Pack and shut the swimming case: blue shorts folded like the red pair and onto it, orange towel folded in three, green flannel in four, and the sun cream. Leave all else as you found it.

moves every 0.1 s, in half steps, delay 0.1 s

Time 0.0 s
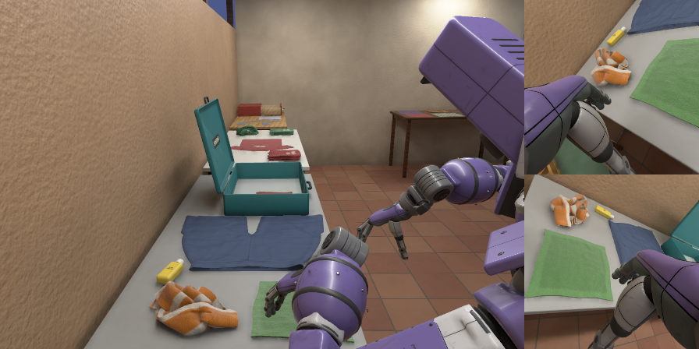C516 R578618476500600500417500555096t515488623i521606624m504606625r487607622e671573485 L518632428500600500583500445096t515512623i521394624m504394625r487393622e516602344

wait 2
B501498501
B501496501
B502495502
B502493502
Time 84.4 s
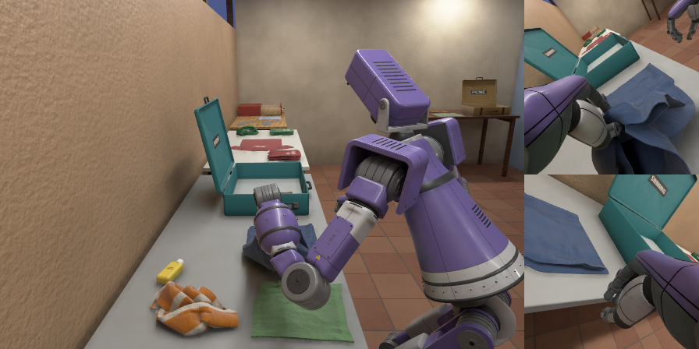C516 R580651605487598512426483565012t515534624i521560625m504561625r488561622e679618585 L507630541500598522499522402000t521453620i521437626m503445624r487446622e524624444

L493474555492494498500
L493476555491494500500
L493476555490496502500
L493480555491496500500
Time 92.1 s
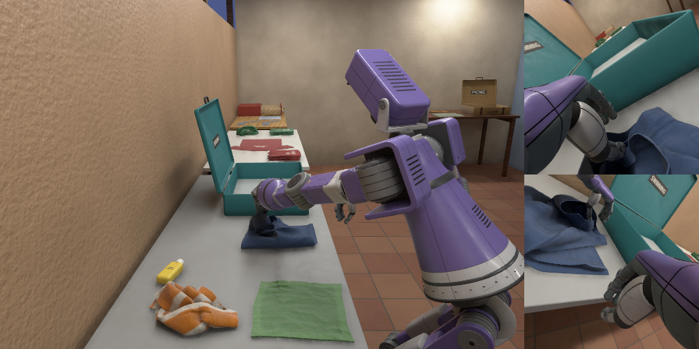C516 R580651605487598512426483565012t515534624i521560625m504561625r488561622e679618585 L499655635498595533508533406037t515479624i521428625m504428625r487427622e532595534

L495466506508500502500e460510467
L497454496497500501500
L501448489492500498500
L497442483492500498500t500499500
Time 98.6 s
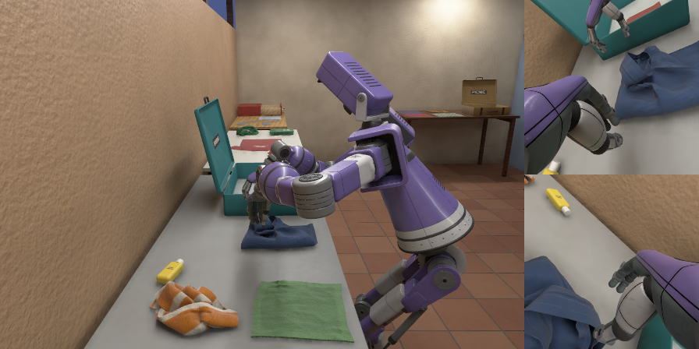C516 R493633622500600500402500482063t515508624i521586625m504586626r487587622e576618656 L498630556500600500540500408012t515467624i521440625m504440625r487439622e530574463

hold
hold
R498512495500506496500t500499500i500501500m500501500
R497524492500510491500t500498500i500502500m500502500r500502500
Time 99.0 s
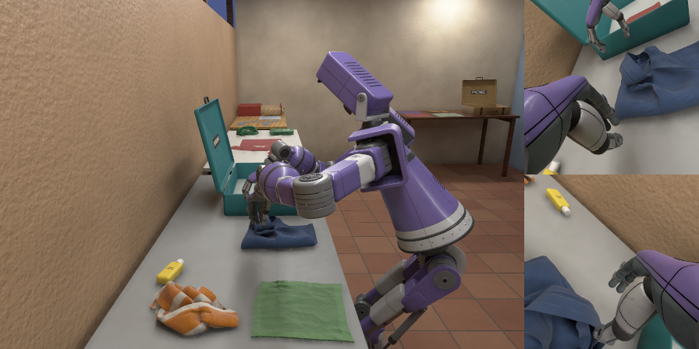C516 R493632622500600500402500482063t515508624i521586625m504586626r487587622e576618656 L498630556500600500540500408012t515467624i521440625m504440625r487439622e530574463

R496528489501512489500t500496500i500504500m500505500r500504500
R497528492503512490500t500498500i500502500m500502500r500502500
R497528492503512490500t500495500i500504500m500505500r500505500
R498532495503510490500t500498500i500502500m500502500r500502500
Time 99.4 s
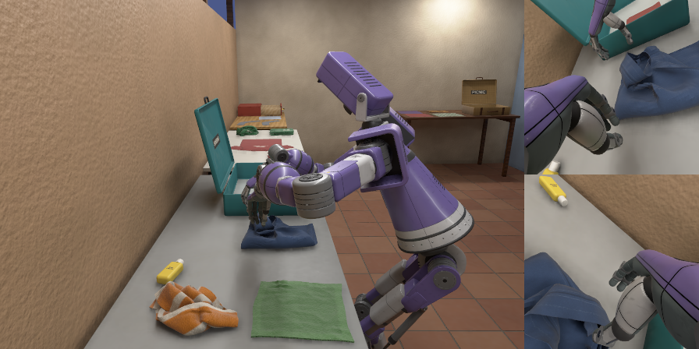C516 R493638620507600500401507490069t515505624i521589625m504589626r487589622e574620653 L498630556500600500540500408012t515467624i521440625m504440625r487439622e530574463

R497532496500508491500t500496500i500504500m500504500r500504500
R498532499501506494500
R500532500500504496500
R501532498
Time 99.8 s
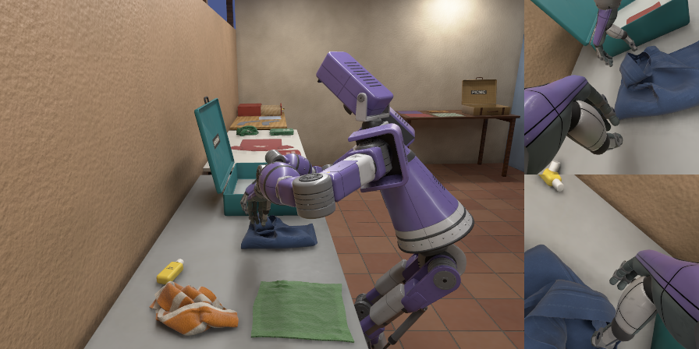C516 R493645619514599500401514497077t515501624i521593625m504593626r487593622e573621650 L498630556500600500540500408012t515467624i521440625m504440625r487439622e530574463

R500530500501500498500
R500532500501500498500
R500532500501500498500
R500532500501500498500
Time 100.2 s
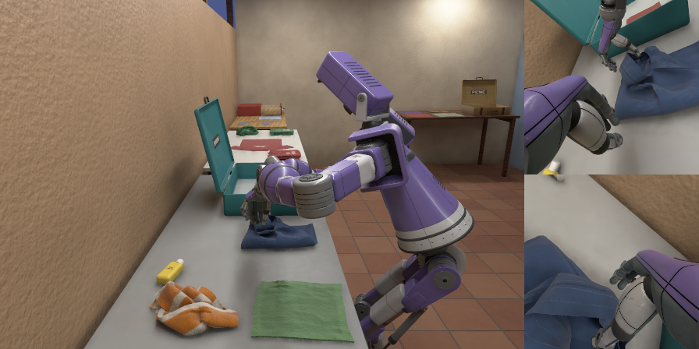C516 R493652619516599500401516497078t515500624i521593625m504593626r487594622e575623649 L498630556500600500540500408012t515467624i521440625m504440625r487439622e530574463

R498532499499500497500
R500530500
R500520500
hold
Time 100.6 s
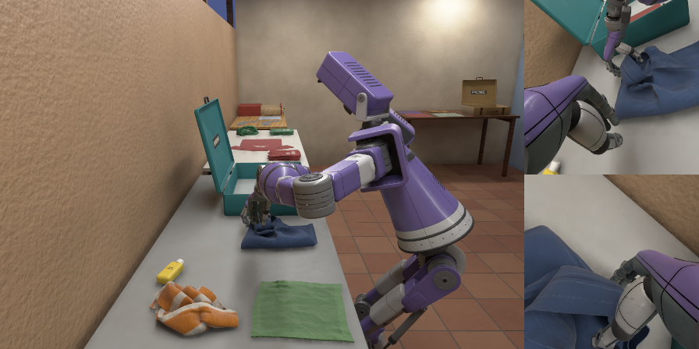C516 R493658619517598500402517497078t515500624i521593625m504594626r487594622e576624648 L498630556500600500540500408012t515467624i521440625m504440625r487439622e530574463

hold
hold
R497498501t500502500i500498500r500497500
Rt500507501i500496501m500498500r500495499
R496496500t500505500i500495500m500495500r500497500
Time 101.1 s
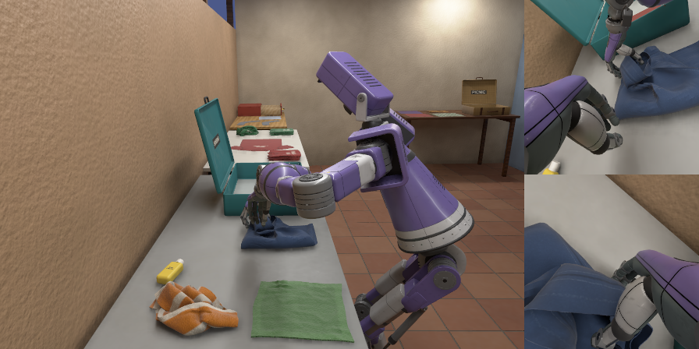C516 R493659619517598500402517497077t515501624i521592625m504593626r487592622e576624647 L498630556500600500540500408012t515467624i521440625m504440625r487439622e530574463

R496496500t500504500i500495500r500496500
R496496500m500495500r500496500
R496498500t500503500i500495500m500495500r500495500
R496498500t500503500m500495500r500495500
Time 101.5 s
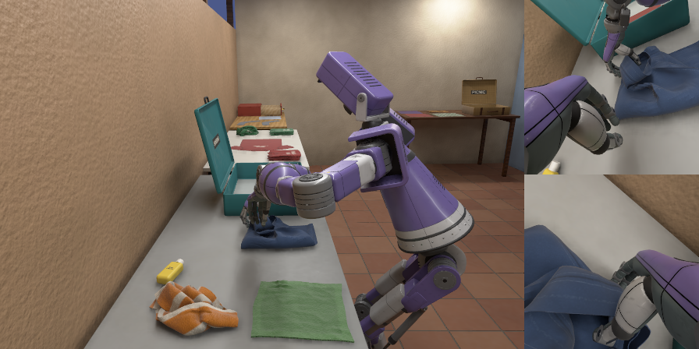C516 R492659619517598500402517497066t515506625i521587625m504588626r487587622e575624647 L498630556500600500540500408012t515467624i521440625m504440625r487439622e530574463

R496498500t500503500i500495500m500495500r500495500
R496496500t500503500i500496500m500495500r500495500
R496496500t500503500i500495500m500495500r500495500
R496498500t500504500i500495500m500495500r500496500
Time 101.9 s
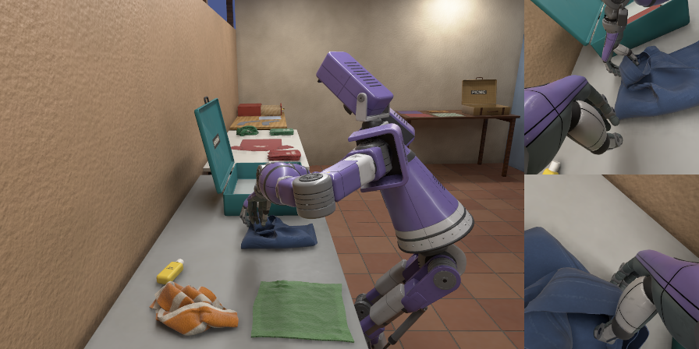C516 R491658619517598500402517497057t515509625i521581625m504582626r487582622e574624647 L498630556500600500540500408012t515467624i521440625m504440625r487439622e530574463

R496498500t500506500i500495500m500494500r500495500
R496496500t500504500i500496500
R496496500t500504500i500495500m500494500r500495500
R496498500t500504500i500496500r500496500
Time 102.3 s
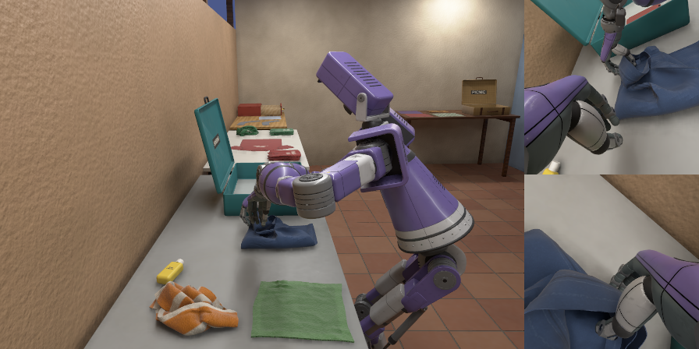C516 R490657619517598500402517498045t515515625i521575625m504575626r487576622e573623647 L498630556500600500540500408012t515467624i521440625m504440625r487439622e530574463

R496498500t500505500i500495500m500494500r500495500
R496498500t500505500i500496500r500496500
R496498500t500505500i500495500m500495500r500495500
R496498500t500505500i500496500r500496500
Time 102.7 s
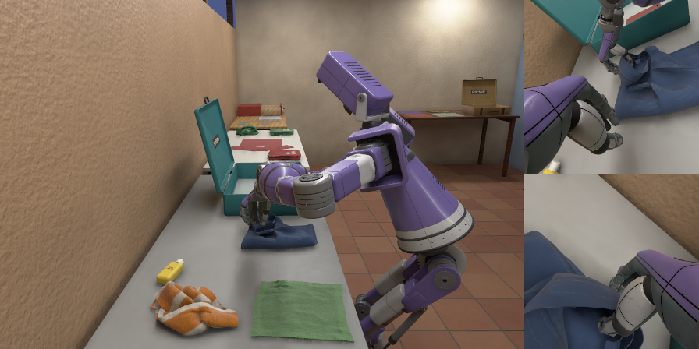C516 R489657619517598500402517497033t515520625i521569625m504569626r488570622e572623646 L498630556500600500540500408012t515467624i521440625m504440625r487439622e530574463

Rt500506500i500495500m500495500r500495500
R497496501t500506500i500496500r500496500
R496496500t500506500i500494500m500495500r500495500
R496496500t500506500r500496500
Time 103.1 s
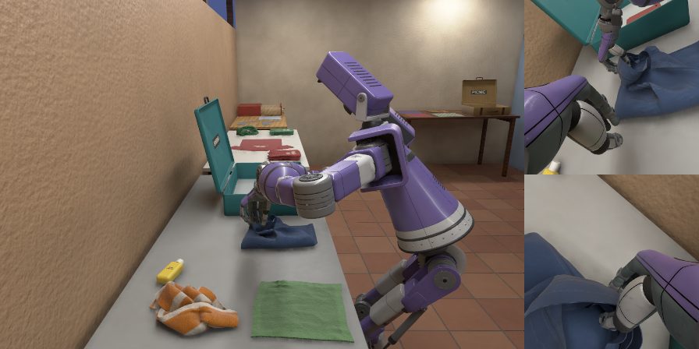C516 R488656619517599500402517497022t515527625i521564626m504563626r488564622e572622646 L498630556500600500540500408012t515467624i521440625m504440625r487439622e530574463

R496498500t500506500i500494500m500494500r500495500
R496498500t500506500r500496500
R496498500t500504499m500498499r500494500
R496498500t501509497i500494498m500496498r500492500
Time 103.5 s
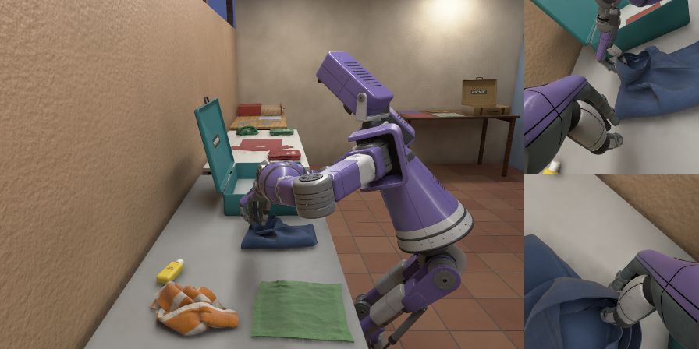C516 R487656619517599500402517497009t515534625i521558626m504558626r488558622e571622646 L498630556500600500540500408012t515467624i521440625m504440625r487439622e530574463

R496498500t501514495i499491497m500495498
Rt501513495
hold
Rt501511497
hold
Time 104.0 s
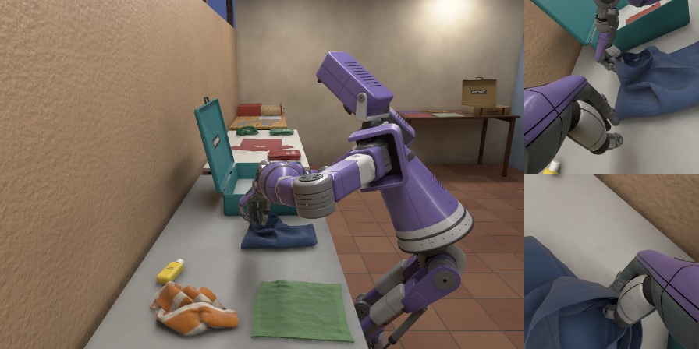C516 R486655619517599500402517497001t515539623i520555625m504555625r488551622e570621646 L498630556500600500540500408012t515467624i521440625m504440625r487439622e530574463

Rm501497499
Rt501511496i500492497m501496498r500499500
Ri500491497
R494498504499502502500
R484498510496504503500
R477500515495506502500
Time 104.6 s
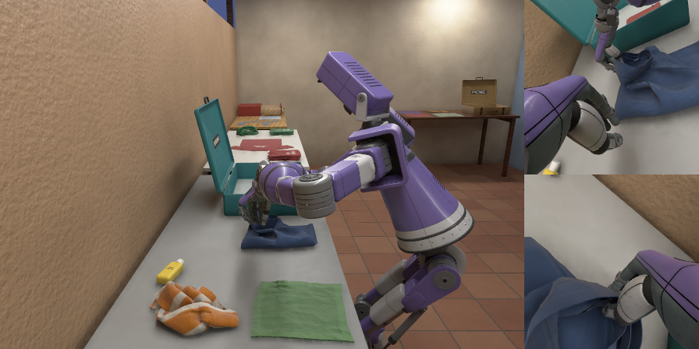C516 R485655620516599499401516498000t515540623i521555625m505555625r487550622e570621646 L498630556500600500540500408012t515467624i521440625m504440625r487439622e530574463

R478500518495506502500
R479498516494506504500
R479500516493506505500
R478502518493504505500
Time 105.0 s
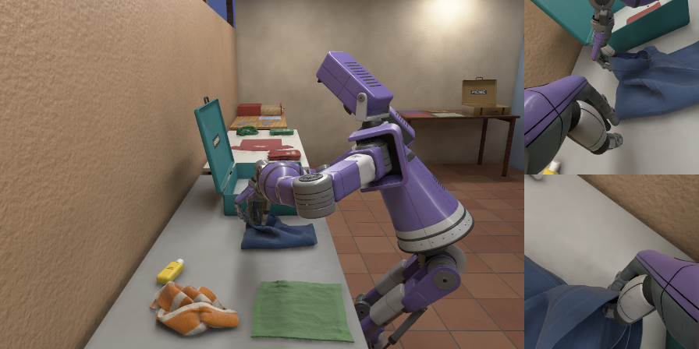C516 R481655623515599494401515502000t515540623i521555625m505555625r488550622e568620645 L498630556500600500540500408012t515467624i521440625m504440625r487439622e530574463

R480504519491502505500
R481506520491502505500
R483510521491502505500
R485512522493500505500
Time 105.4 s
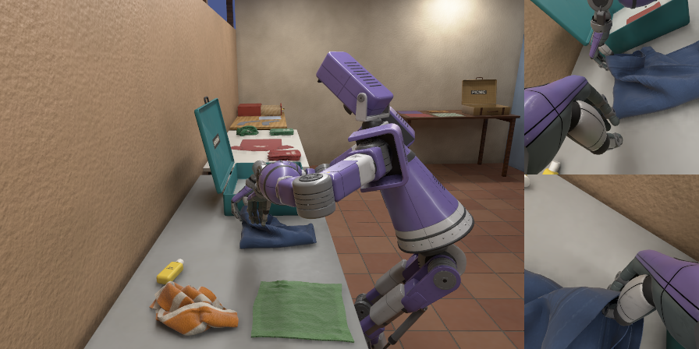C516 R476656627511599488401512503000t515540623i521555625m505555625r488550622e567619645 L498630556500600500540500408012t515467624i521440625m504440625r487439622e530574463

R488514521493500505500
R490510515494502504500
hold
hold
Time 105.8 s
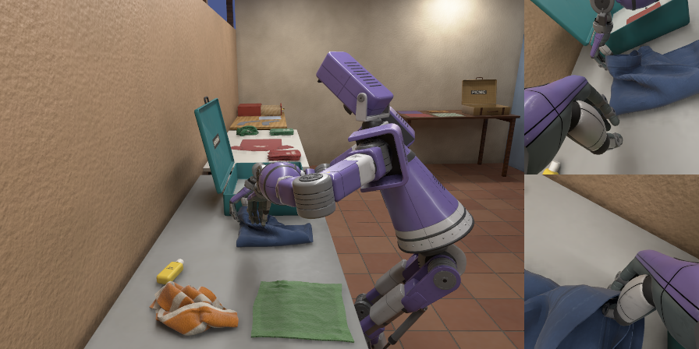C516 R474659631508598482400509503000t515540623i521555625m505555625r488550622e568619646 L498630556500600500540500408012t515467624i521440625m504440625r487439622e530574463

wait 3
Rm500496499
Rt501507498i500495498m500498499r500502500
R499500502500498500500t500500499i500500499m500501500r500506500
Rt500496501i500503500m500503500r500508500
Rt499495501i500503500m500503500r500507500
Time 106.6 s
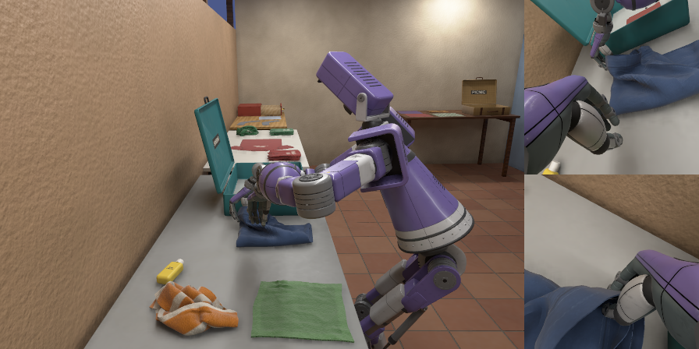C516 R474659630508598482400509503001t515539623i521555625m504555625r488551622e567619646 L498630556500600500540500408012t515467624i521440625m504440625r487439622e530574463

Ri500503500
Rt500496500i500504500m500503500r500504500
hold
hold
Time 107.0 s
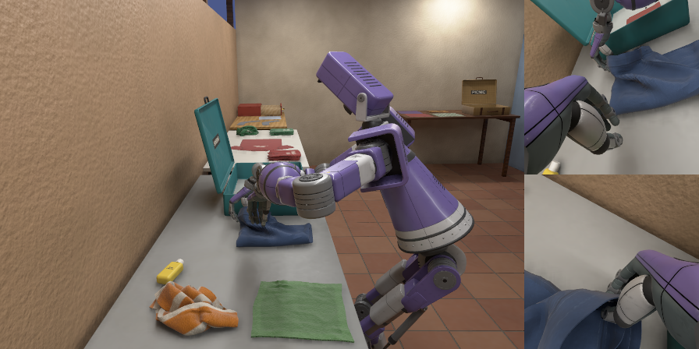C516 R474659631508598483400509502009t515534624i521559625m504559625r488559622e567618646 L498630556500600500540500408012t515467624i521440625m504440625r487439622e530574463

R500498500
Rt500498500i500502500m500502500r500502500
hold
R499500502t500497500i500503500m500503500r500503500
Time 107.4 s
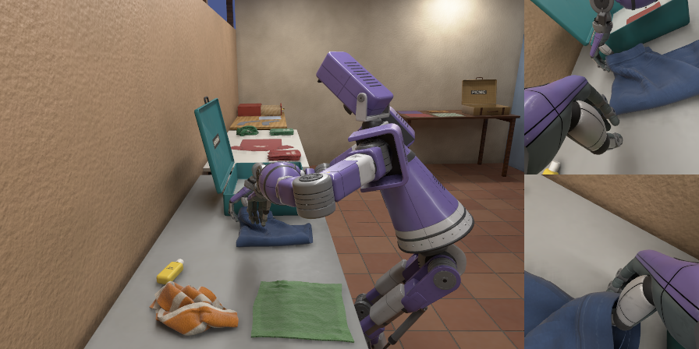C516 R474659631508598483400509502015t515532624i521562625m504561625r487562622e567618646 L498630556500600500540500408012t515467624i521440625m504440625r487439622e530574463

hold
Rt500497500i500503500m500503500r500503500
R499498502
Rt500497500i500502500m500503500r500503500
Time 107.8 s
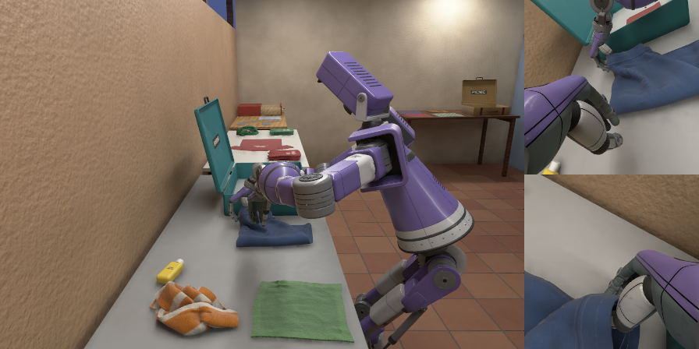C516 R473659631508598483400509502021t515529624i521565625m504564625r487565622e567618646 L498630556500600500540500408012t515467624i521440625m504440625r487439622e530574463

hold
R499500502t500498500i500502500m500503500r500502500
R498496504
R498492504499500502500r500501500
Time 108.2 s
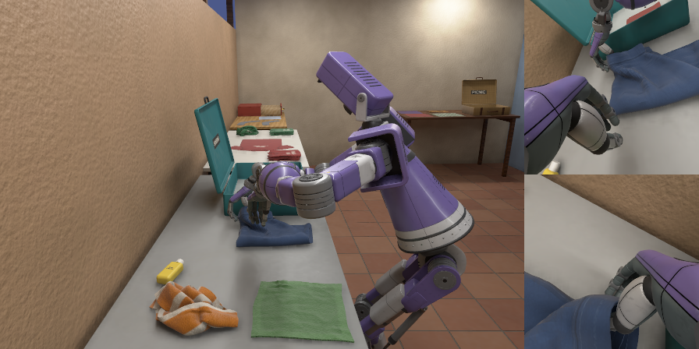C516 R473658631508598483400509502026t515526624i521567625m504567625r487568622e567618646 L498630556500600500540500408012t515467624i521440625m504440625r487439622e530574463

R498482508496500503500
R499472511496502503500
R498464513498502504500
R500464509498500504500
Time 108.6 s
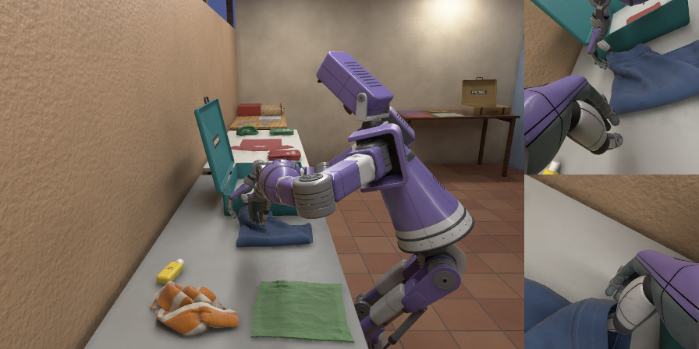C516 R473655633507598481400507502028t515526624i521568625m504569625r487569622e567617647 L498630556500600500540500408012t515467624i521440625m504440625r487439622e530574463

R500464509
R503462508499500502500
R509448509503500504500
R514438507506500505500
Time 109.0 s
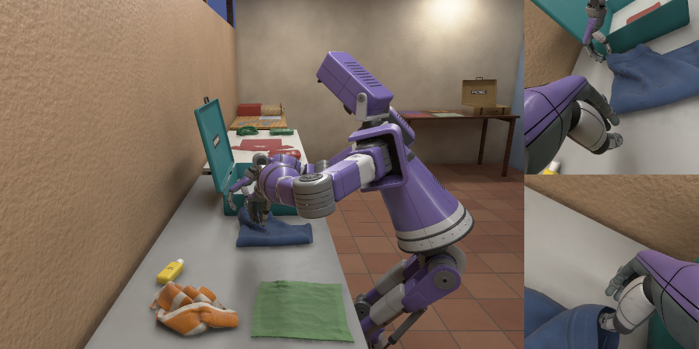C516 R473646635504598480400505503028t515526624i521568625m504569625r487569622e567615650 L498630556500600500540500408012t515467624i521440625m504440625r487439622e530574463

R519434507506500505500e509486527
R529438510507500504500
R546446516510498503500
R564450520510498503500
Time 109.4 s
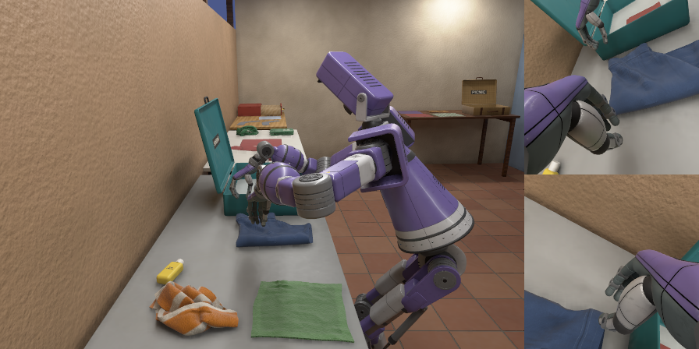C516 R477633637501599485400501503028t515526624i521568625m504569625r487569622e569613655 L498630556500600500539500408012t515467624i521440625m504440625r487439622e530574463

R581462526511500501500
R591474529510500498500
R594480531508500497500
R597480534505500498500
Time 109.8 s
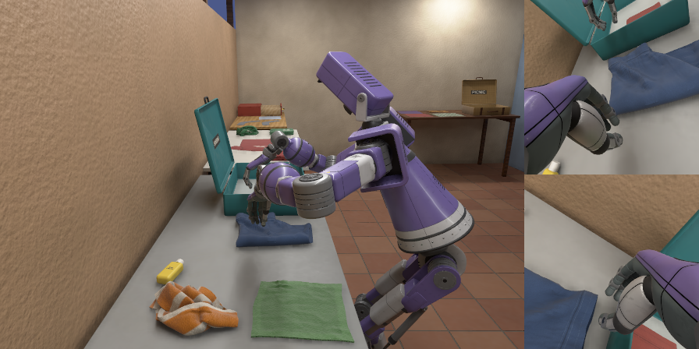C516 R493624642499600493400499503028t515526624i521568625m504569625r487569622e580614664 L498630556500600500539500408012t515467624i521440625m504440625r487439622e530574463

R600484533505500498500
R596486532505500498500
R600486533505500498500
R588490530504498497500
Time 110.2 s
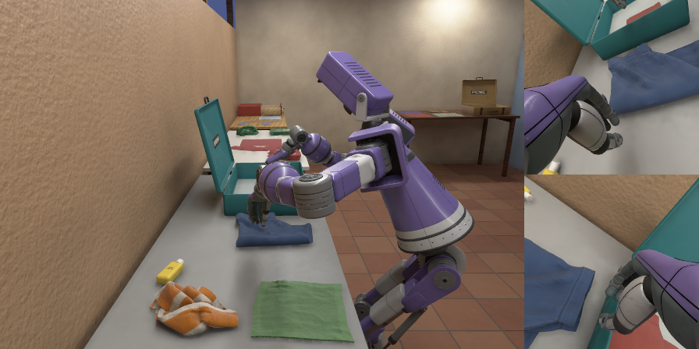C516 R514620649499600498400499503028t515526624i521568625m504569625r487569622e597613673 L498630556500600500539500408012t515467624i521440625m504440625r487439622e530574463

R552494517
R517498506501500498500
hold
hold
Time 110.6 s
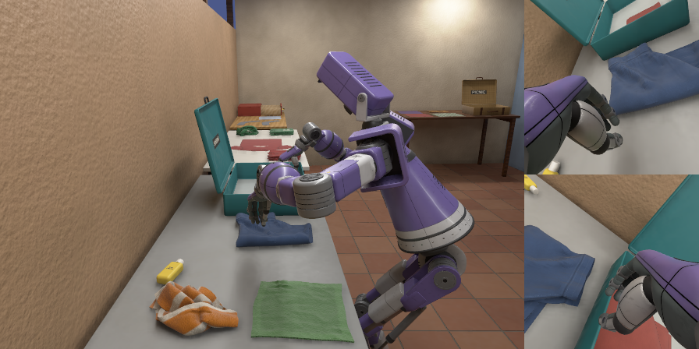C516 R527619653499600500400499503028t515525624i521568625m504569625r487569622e609611677 L498630556500600500540500408012t515467624i521440625m504440625r487439622e530574463

B500501499
B497503496
B493508491
B489515485
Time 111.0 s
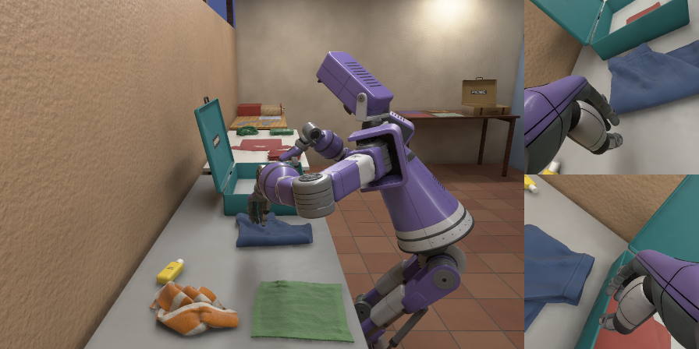C516 R527619653500600500400500503028t515525624i521568625m504569625r487569622e609611676 L498630556500600500539500408012t515467624i521440625m504440625r487439622e530574463

B486521479
B482526473
R499500497 B479530468
B477532465
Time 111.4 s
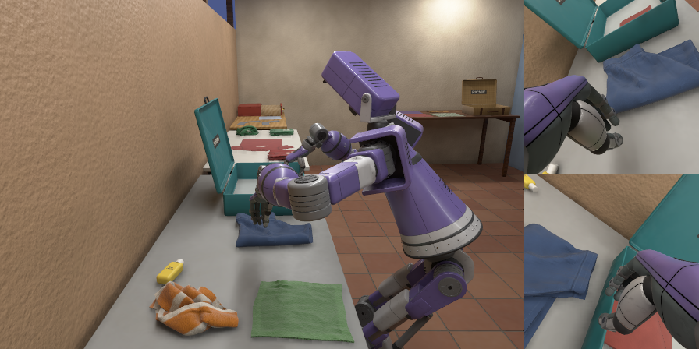C516 R535619649500600500400500509028t515525624i521568625m504569625r487569622e619611666 L500630553500600500533500406012t515467624i521440625m504440625r487439622e527574458

B475535462
B474537461
B474537461
B474537461
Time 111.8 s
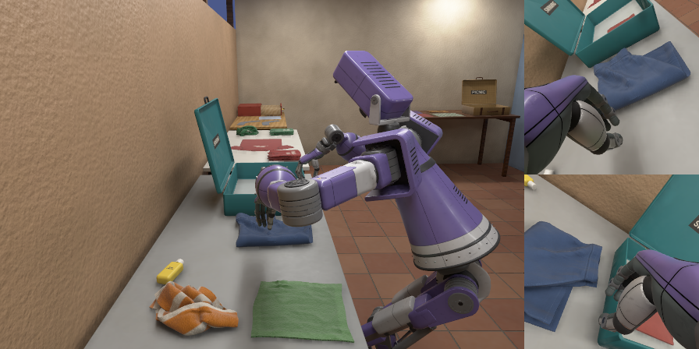C516 R549619639500600500402500520028t515525624i521568625m504569625r487569622e634611648 L504630548500600500523500403012t515467624i521440625m504440625r487439622e520574451

B476534464
B478532466
B480529469
B483524474
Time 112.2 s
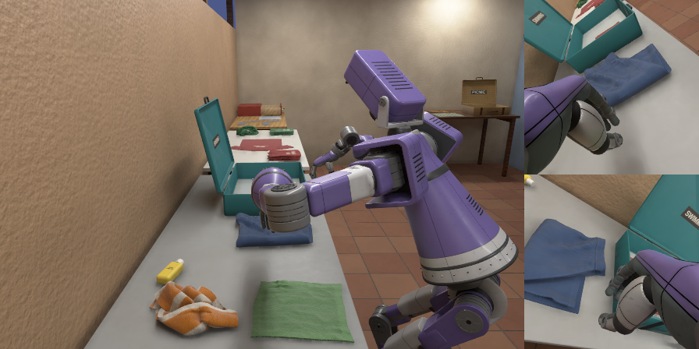C516 R562619628500600500405500531028t515525624i521568625m504569625r487569622e648611627 L507630542500600500512500401012t515467624i521440625m504440625r487439622e512574444

B486519479
B489515484
B494508491
hold
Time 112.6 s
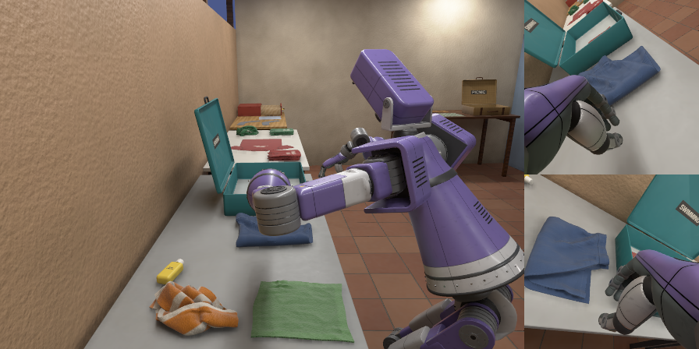C516 R569619621500600500407500537028t515525624i521568625m504569625r487569622e655611614 L509630539500600500506500400012t515467624i521440625m504440625r487439622e507574441

hold
hold
hold
hold
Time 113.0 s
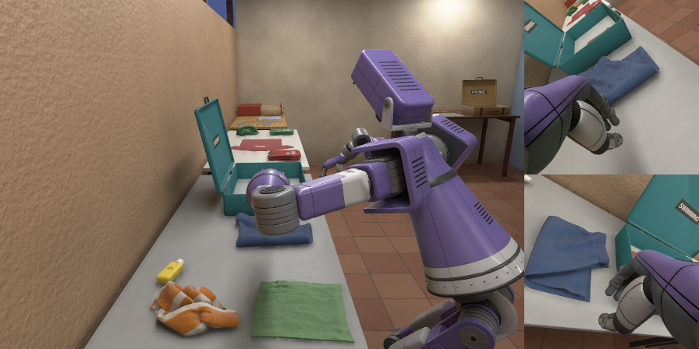C516 R570619620500600500407500538028t515525624i521568625m504569625r487569622e655611613 L509630539500600500505500400012t515467624i521440625m504440625r487439622e507574440

hold
hold
R488510492500508500500t500497500i500503500m500502500r500502500 L493506514t500503500i500497500m500497500r500497500
R478518482502518501500m500503500r500503500 L486512529502502501500
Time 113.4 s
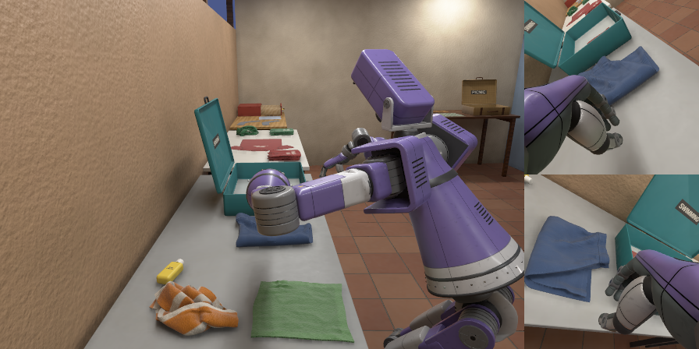C516 R570619620500600500407500538028t515525624i521568625m504569625r487569622e655611613 L509630539500600500505500400012t515467624i521440625m504440625r487439622e507574440

R472522480502522501500t500496500i500504500m500504500r500504500 L484514537t500505500i500495500m500495500r500495500
R472522480502520501500 L484514537t500503500i500497500m500498500r500498500
R473522478502520501500t501496500i500504500m500503500r500504500 L484514537503502499500t500506500i500495500m500495500r500495500
R475522479501522503500 L485514535t500503500i500498500m500498500r500498500
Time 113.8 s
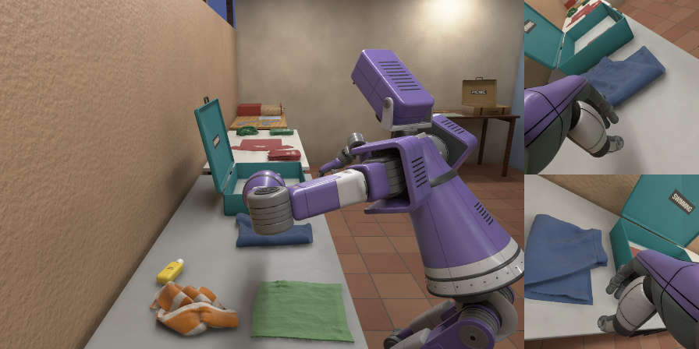C516 R565623616500600501414499550036t514522624i521572625m504573625r487573622e649615611 L506633546500600500504500400021t515471624i521435625m504435625r487434622e504577447

R473522478501522503500t500495500i500504500m500504500r500504500 L483514534502502501500t501506500i500494500m500494500r500494500
R474522480500520500500t500497500i500502500r500502500 L483514534502502501500t501502500i500498500m500497500r500498500
R474522480500520500500t500495500i500504500m500504500r500504500 L484514537t500506500i500494500m500494500r500494500
R472522480502522501500t500498500i500502500r500502500 L484514537502502501500t500502500i500498500m500498500r500498500
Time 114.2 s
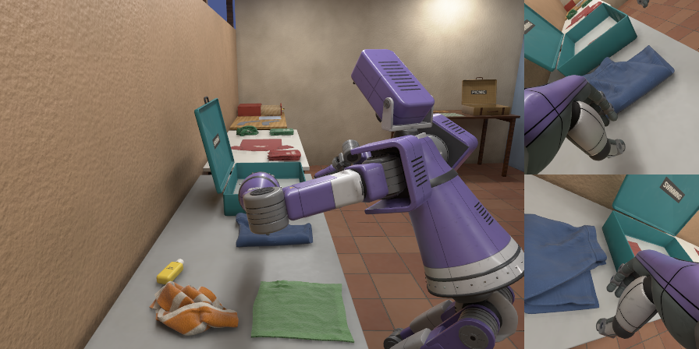C516 R559628611499600502423498564044t515517624i521576625m504577625r487577622e641620608 L502636553500600502502502400031t515476624i521430625m504430625r487429622e501580454

R473522478502522501500t500495500i500505500m500504500r500505500 L484514537t500507500i500493500m500494500r500494500
R475522479502520501500t500498500i500502500m500502500r500502500 L483514534502502501500t500502500i500498500m500498500r500498500
R474524480502520501500t500495500i500505500m500504500r500505500 L483514534t500507500i500493500m500493500r500493500
R472522480502520501500t500498500i500502500m500502500r500502500 L485514535503502499500t500502500i500498500m500498500r500498500e494504535
